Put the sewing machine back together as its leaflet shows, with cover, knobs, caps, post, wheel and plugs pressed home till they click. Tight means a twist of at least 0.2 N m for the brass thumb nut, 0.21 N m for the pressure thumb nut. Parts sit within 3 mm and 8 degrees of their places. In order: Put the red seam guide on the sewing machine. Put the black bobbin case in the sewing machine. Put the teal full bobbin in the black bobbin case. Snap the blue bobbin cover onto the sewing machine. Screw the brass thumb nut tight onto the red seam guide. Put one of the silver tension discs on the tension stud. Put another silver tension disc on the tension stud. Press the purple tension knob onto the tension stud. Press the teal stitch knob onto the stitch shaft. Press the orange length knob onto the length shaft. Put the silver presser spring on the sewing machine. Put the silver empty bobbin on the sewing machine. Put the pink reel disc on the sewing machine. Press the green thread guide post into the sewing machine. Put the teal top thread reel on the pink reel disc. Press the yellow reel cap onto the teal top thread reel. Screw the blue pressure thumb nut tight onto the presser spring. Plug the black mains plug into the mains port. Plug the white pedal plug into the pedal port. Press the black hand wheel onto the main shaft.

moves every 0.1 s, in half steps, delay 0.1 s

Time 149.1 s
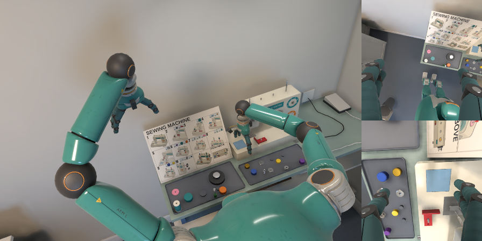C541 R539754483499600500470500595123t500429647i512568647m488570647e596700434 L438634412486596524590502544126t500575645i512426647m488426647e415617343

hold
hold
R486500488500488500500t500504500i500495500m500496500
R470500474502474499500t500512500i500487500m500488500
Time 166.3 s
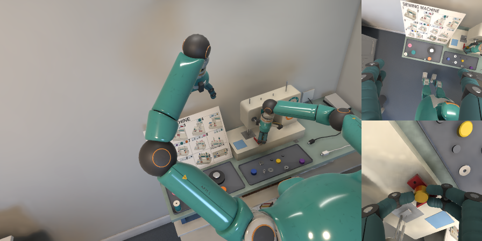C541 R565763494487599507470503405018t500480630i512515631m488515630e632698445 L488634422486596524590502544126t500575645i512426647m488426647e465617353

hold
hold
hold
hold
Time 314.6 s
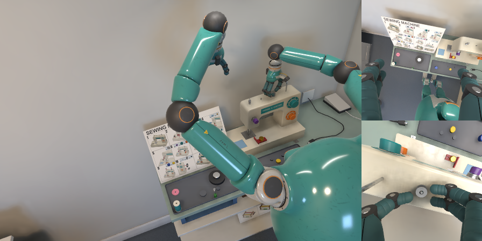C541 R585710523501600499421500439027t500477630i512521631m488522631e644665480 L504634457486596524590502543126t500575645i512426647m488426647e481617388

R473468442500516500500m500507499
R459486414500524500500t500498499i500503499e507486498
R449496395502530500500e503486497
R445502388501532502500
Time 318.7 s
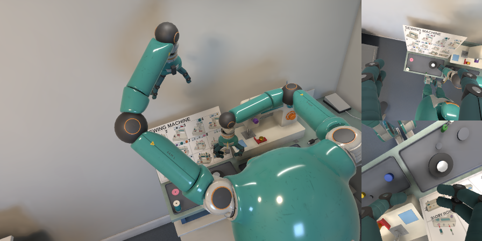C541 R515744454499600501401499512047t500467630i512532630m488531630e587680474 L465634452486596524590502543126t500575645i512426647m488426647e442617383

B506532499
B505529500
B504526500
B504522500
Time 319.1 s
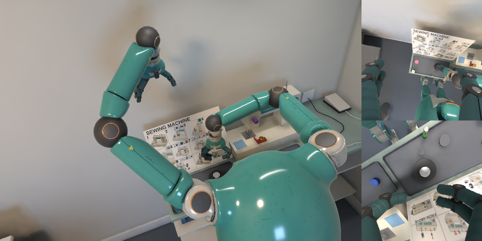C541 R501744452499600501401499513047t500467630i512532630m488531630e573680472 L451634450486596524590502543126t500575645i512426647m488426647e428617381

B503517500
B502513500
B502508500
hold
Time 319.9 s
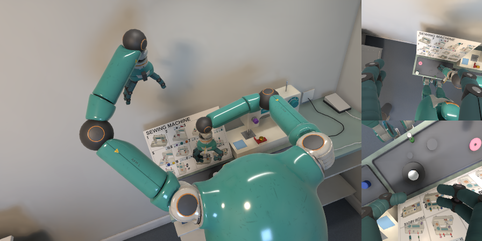C541 R493744451499600501401499513047t500467630i512532630m488531630e565680471 L442634449486596524590502543126t500575645i512426647m488426647e419617380

hold
hold
hold
R485508494500508500500
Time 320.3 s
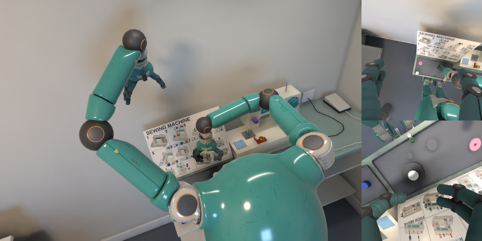C541 R492744451499600501401499513047t500467630i512532630m488531630e565680471 L442634449486596524590502543126t500575645i512426647m488426647e419617380

R466518488500516500500
R441532480500526500500
R422542473501536502500
R411548469501542502500
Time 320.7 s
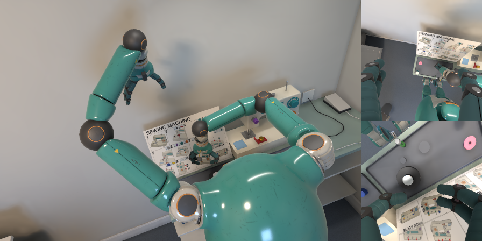C541 R483749448499600501404499527047t500467630i512532630m488531630e553685467 L442634449486596524590502543126t500575645i512426647m488426647e419617380

R405552467501546502500
R403552467501546502500
R405552467501546502500e411528434
R408550470501544502500
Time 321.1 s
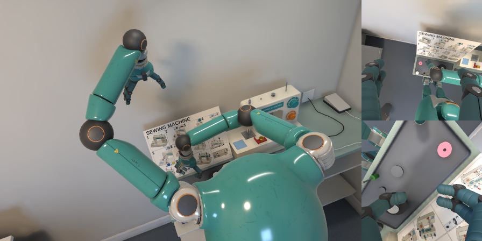C541 R463760441499600502418498558047t500467630i512532630m488531630e533692455 L442634449486596524590502543126t500575645i512426647m488426647e419617380

R416546472503540505500
R436536476501532502500
R456524485501522502500
R477510494
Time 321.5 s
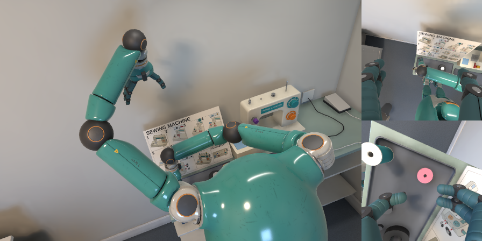C541 R447769436499600503437497578047t500467630i512532630m488531630e520697440 L442634449486596524590502543126t500575645i512426647m488426647e419617380

hold
R500500500
hold
hold
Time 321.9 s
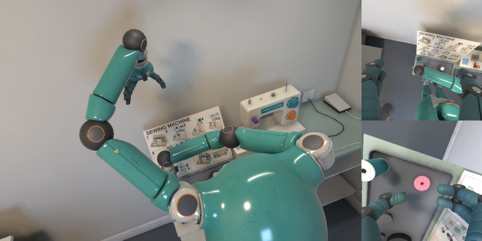C541 R445770436498600504439496579047t500467630i512532630m488531630e519697439 L442634449486596524590502543126t500575645i512426647m488426647e419617380

hold
R500508502500514500500
R498518501500528500500
R498530501500540500500
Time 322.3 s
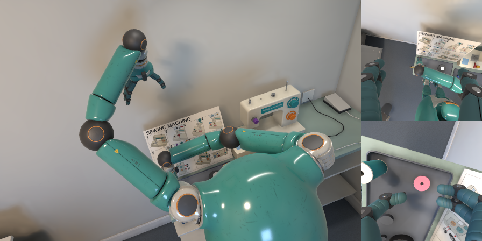C541 R445771436498600504445496583047t500467630i512532630m488531630e519698438 L442634449486596524590502543126t500575645i512426647m488426647e419617380

R497536503500546500500
R499538504500534500500
R500532502500518500500
R500524500
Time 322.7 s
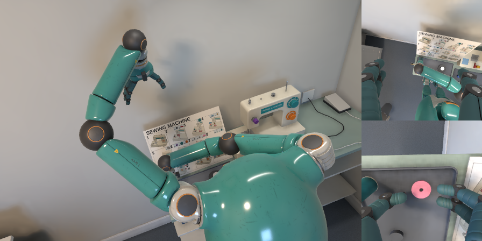C541 R444779436499600504469496595047t500467630i512532630m488531630e517702434 L442634449486596524590502543126t500575645i512426647m488426647e419617380

R500516500
R500508500
hold
hold
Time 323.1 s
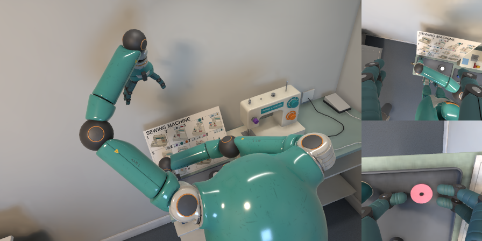C541 R444782436499600504470496595047t500467630i512532630m488531630e517704432 L442634449486596524590502543126t500575645i512426647m488426647e419617380

Rt500503500i500496500m500496500
Rt500504500i500495500m500495500
Rt500504500i500495500m500495500
Rt500506500i500495500m500495500
Ri500495500m500495500
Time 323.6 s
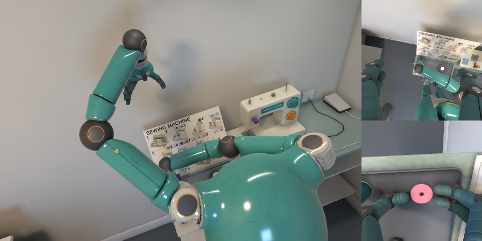C541 R444782436499600504470496595038t500471630i512527630m488527630e517704432 L442634449486596524590502543126t500575645i512426647m488426647e419617380

Ri500495500m500495500
Rt500502500i500495500m500495500
Rt500502500i500495500m500495500
Rt500499499i500499500m500499500
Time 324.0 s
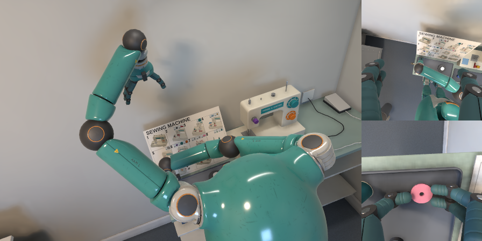C541 R444782436499600504470496595029t500475630i512522631m488522631e517704432 L442634449486596524590502543126t500575645i512426647m488426647e419617380

R500502500t500501498i500499499m500499499
Rt500502498i500499499m500499499
R500502500t500504499i500497499m500497499
R500502500
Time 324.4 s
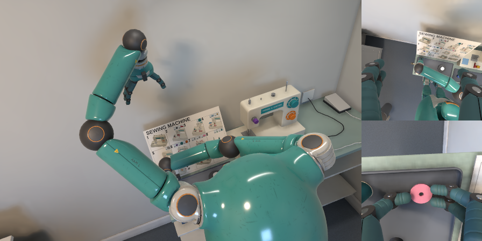C541 R444782436499600504470496595029t500475629i512521630m488521630e517704432 L442634449486596524590502543126t500575645i512426647m488426647e419617380

hold
R500504500
hold
R500502500
hold
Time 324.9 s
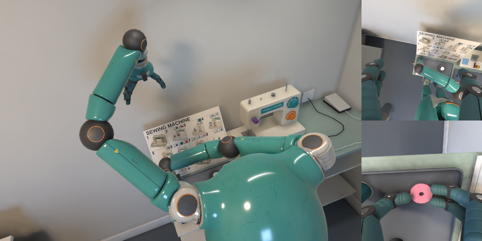C541 R444782436499600504470496595029t500475629i512522631m488521631e517704432 L442634449486596524590502543126t500575645i512426647m488426647e419617380

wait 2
R500496500
R502492500
R509480506500496500500
R518466512500490500500
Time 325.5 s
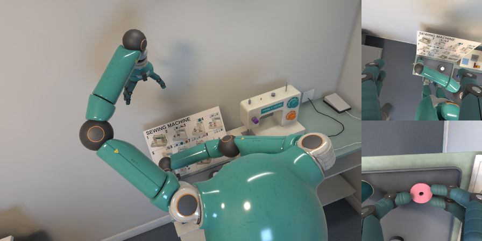C541 R445780437499600504469496595029t500475630i512522631m488521631e518703434 L442634449486596524590502543126t500575645i512426647m488426647e419617380

R541444528500482500500
R562428541500472500500
R575418549499466498500
R579416550499464498500e578448580
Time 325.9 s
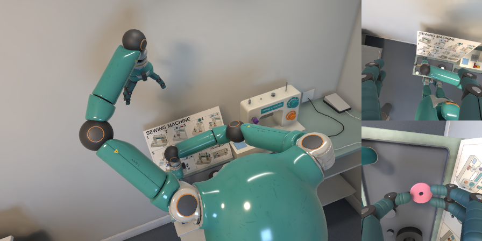C541 R457766444498600504452496587029t500475630i512522631m488521631e531696452 L442634449486596524590502543126t500575645i512426647m488426647e419617380

R578416551499466498500e578444570
R579416550499466498500
R579416550499464498500
R580414552499464496500
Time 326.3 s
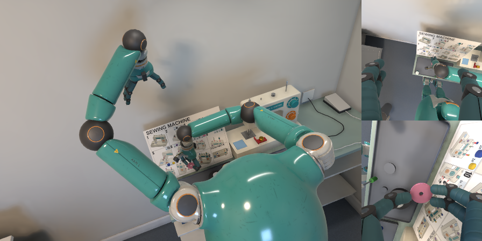C541 R472750454498600504433496574029t500475630i512521631m488521631e544688463 L442634449486596524590502543126t500575645i512426647m488426647e419617380

R580414552499464496500
R578414551499464498500
R578414551499464498500
R580414552499464498500
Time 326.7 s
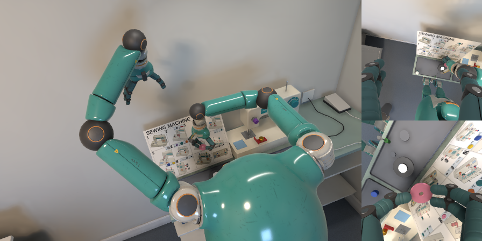C541 R489731465498600503415497553029t500475630i512521631m488520631e562678471 L442634449486596524590502543126t500575645i512426647m488426647e419617380

R580416552499464498500e576450508
R578416551499464498500
R578414551500464498500
R581416550500464498500
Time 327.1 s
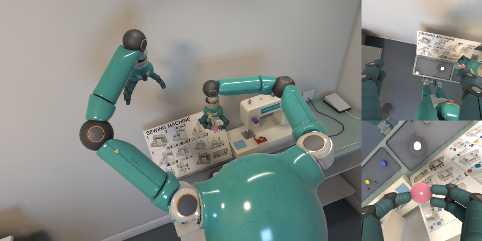C541 R509710477498600502403498525029t500475630i512521631m488520631e583665472 L442634449486596524590502543126t500575645i512426647m488426647e419617380

R584426553499464496500e567452487
R587440556499464498500e568454483
R594462561499464498500e572478482
R602484565500464498500
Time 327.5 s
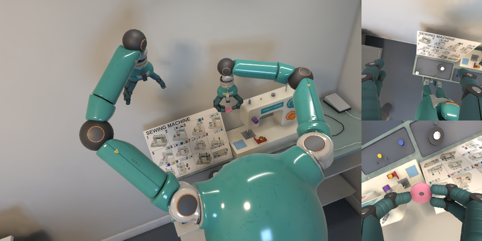C541 R526697487499600502400499502029t500475630i512521631m488520631e594658470 L442634449486596524590502543126t500575645i512426647m488426647e419617380

R607498569500464498500
R607502569499464498500
R606502566499466498500
R604500566500466498500
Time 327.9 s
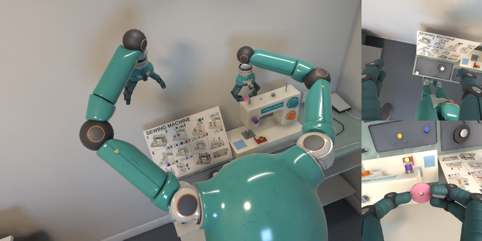C541 R551696504499600501404500472029t500475630i512521631m488520631e612660466 L442634449486596524590502543126t500575645i512426647m488426647e419617380

R604500564500464498500e542500481
R606500566500464500500e532498485
R606502566500464500500t500503499i500496498e523500489
R606502566500462498500
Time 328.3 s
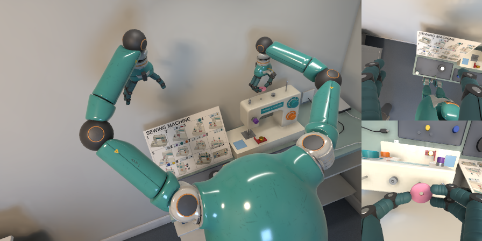C541 R571696516499600500413499451029t500475630i512521631m488520631e618660463 L442634449486596524590502543126t500575645i512426647m488426647e419617380

R607500567500464498500
R600502563500466498500
R575502549500472498500
R548500532500482498500
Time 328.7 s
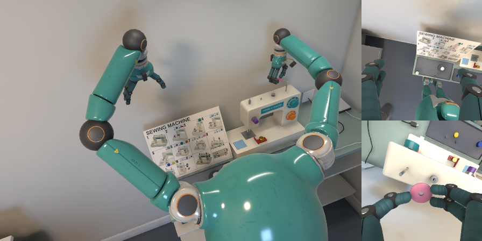C541 R595696531499600500429499429029t500475630i512521630m488520631e617661463 L442634449486596524590502543126t500575645i512426647m488426647e419617380

R525500516500490498500
R511498507
hold
R500500502
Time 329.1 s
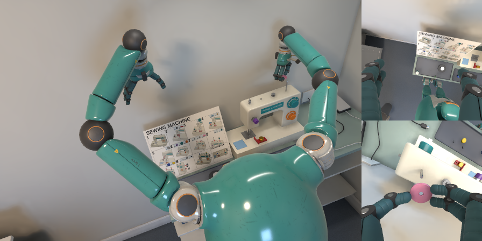C541 R599696533500600500432500426029t500475630i512521630m488520631e616661464 L442634449486596524590502543126t500575645i512426647m488426647e419617380

hold
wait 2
R500500498
R503502495
R506502493
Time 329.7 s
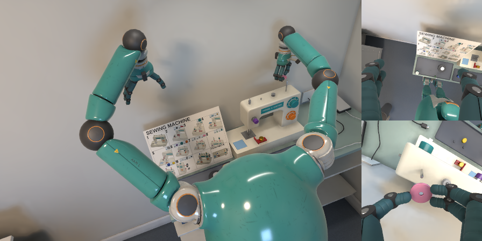C541 R599696533500600500432500426029t500475630i512521630m488520631e616661464 L442634449486596524590502543126t500575645i512426647m488426647e419617380

R508502494500500502500
R508504494
R508504492
R508502492500500502500
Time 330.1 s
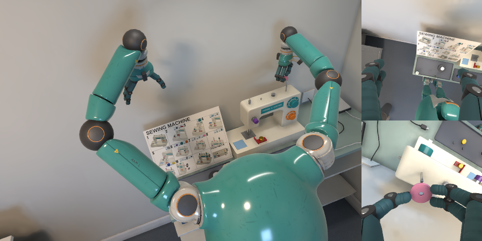C541 R600697531499600500432499426029t500475630i512521630m488520631e618661463 L442634449486596524590502543126t500575645i512426647m488426647e419617380

R506502493
R506504493
R506504493
R506504493501500502500
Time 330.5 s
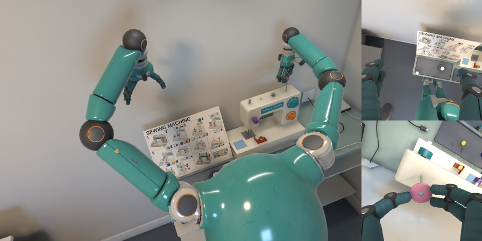C541 R602698529499600500432499426029t500475630i512521630m488520631e622662461 L442634449486596524590502543126t500575645i512426647m488426647e419617380

R505504495
R505506497
R502508499
R500510500
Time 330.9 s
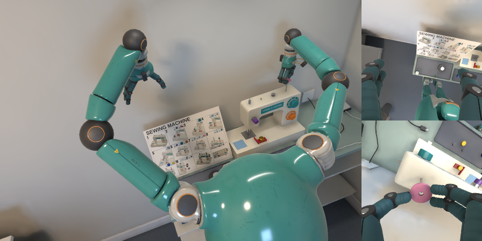C541 R603699529497600501432499426029t500475630i512521630m488520631e624662460 L442634449486596524590502543126t500575645i512426647m488426647e419617380

R500512500
R500512500
R500508500
hold
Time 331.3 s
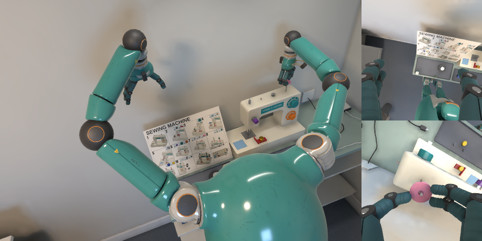C541 R603701529498600500432499426028t500475630i512521630m488519630e625663460 L442634449486596524590502543126t500575645i512426647m488426647e419617380

hold
hold
R500508500
R500516500
R500528500
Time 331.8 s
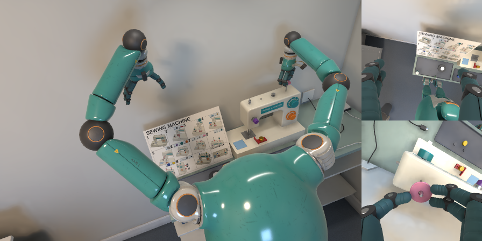C541 R603702529498600501432499426028t500475630i512521630m488519630e625664460 L442634449486596524590502543126t500575645i512426647m488426647e419617380

R500536500e510508494
R500540500
R500538500
R502534500
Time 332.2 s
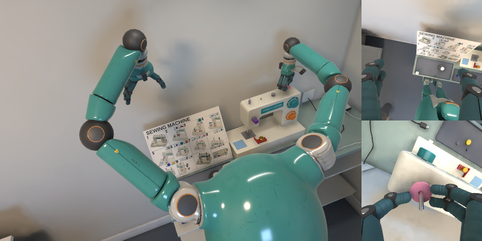C541 R603711529498600500432499426028t500475630i512521630m488519630e627667459 L442634449486596524590502543126t500575645i512426647m488426647e419617380

R502526500
R500518500
R500510500
hold
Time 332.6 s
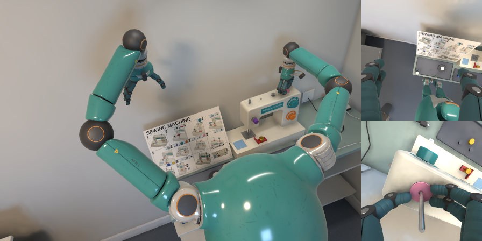C541 R603715529498600501432499426028t500475630i512521630m488519630e628668459 L442634449486596524590502543126t500575645i512426647m488426647e419617380

hold
Rt500502500i500498500
Rt500500501i500499500m500500501
Rt500498500i500502500m500502500
Rt500497500i500503500m500503500
Rt500495500i500505500m500505500
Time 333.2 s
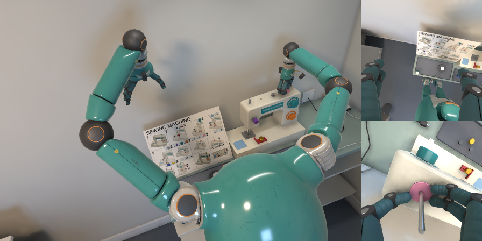C541 R603715529498600500432499426031t500474630i512523630m488520630e628668459 L442634449486596524590502543126t500575645i512426647m488426647e419617380

Rt500492501i500507500m500509500
hold
Rt500495501
Rt500497500
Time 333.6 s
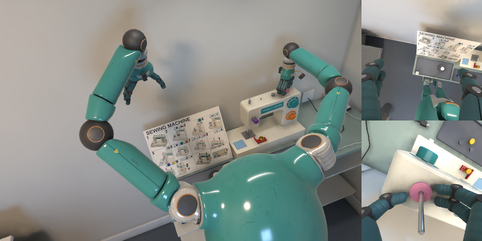C541 R603715529498600501432499426044t500468630i512529631m488528630e628668459 L442634449486596524590502543126t500575645i512426647m488426647e419617380

Rm500501500
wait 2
R500484500t500500499
R502464500t500501499
R502438500t500503500
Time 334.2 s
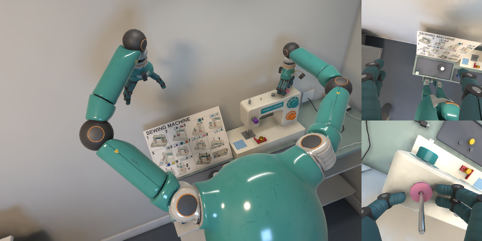C541 R603713529498600501432499426047t500466629i512530631m488529630e627667459 L442634449486596524590502543126t500575645i512426647m488426647e419617380

R500418500500498500500t500504500i500496500m500496500
R496400499500496500500t500512500i500490500m500490500
R491398494500492498500t500506500i500495500m500495500
R472420473499490498500t500504500i500495500m500495500e489460495
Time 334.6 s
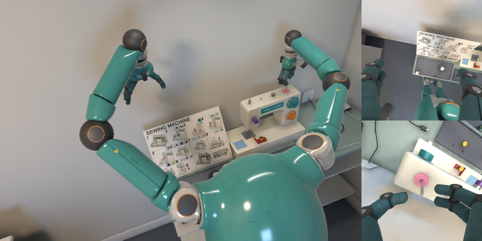C541 R603697529497600501434499425037t500471629i512526631m488526631e624662460 L442634449486596524590502543126t500575645i512426647m488426647e419617380

R450450451500488500500t500501500i500496500m500497500e512462484
R430476432500488500500t500502500m500497500e526478477
R415492416500488500500t500503500e528490478
R408502410500486500500t500499500
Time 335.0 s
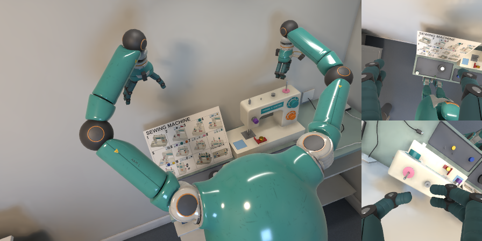C541 R591685517498600501441500419027t500476629i512520631m488520630e627654456 L442633449486596524590502543126t500575645i512426647m488426647e419617380

R406502410498486501500t500502499i500498499m500498499
R408500412498488501500t500502500i500500501m500499500
R409500415498488501500t500502500i500499500m500499500
R410500413500486502500t500502500i500501500m500500501e479488509
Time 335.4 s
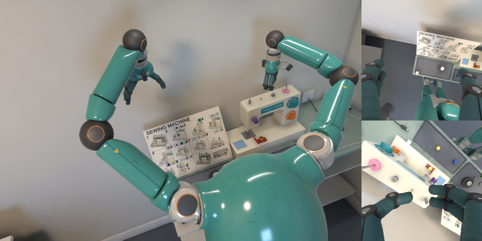C541 R571685497499600501449500414024t500478629i512519631m488519630e627654456 L442634449486596524590502543126t500575645i512426647m488426647e419617380

R408500410500486502500e470488515
R406500410498488501500t500501500e458486521
R406502412498488501500e447484524
R410498413500488502500
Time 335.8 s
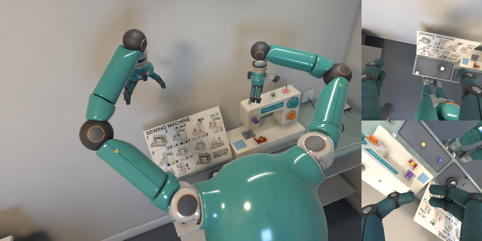C541 R554685480499600501457500410023t500479629i512519630m488519631e621651458 L442634449486596524590502543126t500575645i512426647m488426647e419617380

R412498413500488500500
R410500413498486500500
R408500412498486501500
R410500413498488501500e408476513
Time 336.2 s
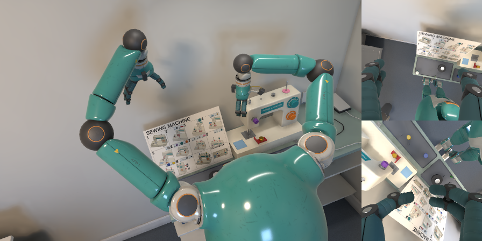C541 R532685459500600501467500406023t500480629i512520630m488519631e601647465 L442634449486596524590502543126t500575645i512426647m488426647e419617380

R412500413500488502500e402474505
R412500413500486500500e395476500
R410500413500486500500e391476491
R412504413498488501500
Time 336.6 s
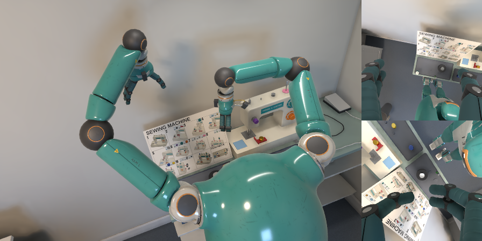C541 R515685442500600501475501403023t500480629i512520630m488519631e584642466 L442634449486596524590502543126t500575645i512426647m488426647e419617380

R417510418500488502500
R438540440500488500500
R464570463500488500500
R485600484498486501500
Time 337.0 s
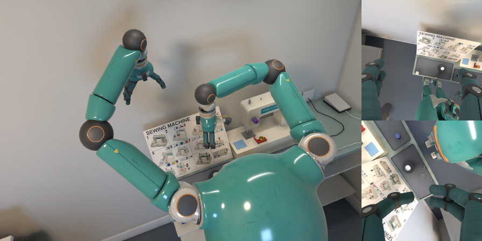C541 R498689426500600501484501401023t500480629i512520630m488519631e562641462 L442634449486596524590502543126t500575645i512426647m488426647e419617380

R497618495500486502500
R502628500500486502500
R502628500500486502500
R500624498500488500500
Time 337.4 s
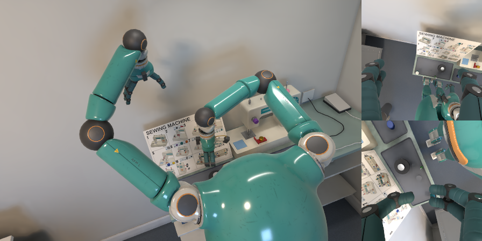C541 R496713424500600500494500400023t500480629i512520630m488519631e557655466 L442634449486596524590502543126t500575645i512426647m488426647e419617380

R500622498500488500500
R500622498500488500500
R500624498500486500500
R500622500500488500500
